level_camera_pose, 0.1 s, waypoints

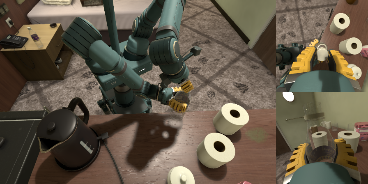R 197 535 375, 95 0 -32, -32 0 -95, 55. L 165 422 374, 50 85 16, 31 0 -95, 29. Camera 1622, -2 78 62, 100 2 0
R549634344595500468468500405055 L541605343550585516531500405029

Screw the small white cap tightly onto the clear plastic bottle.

R549634344595501470470500405046 L542606344550585516531500405024
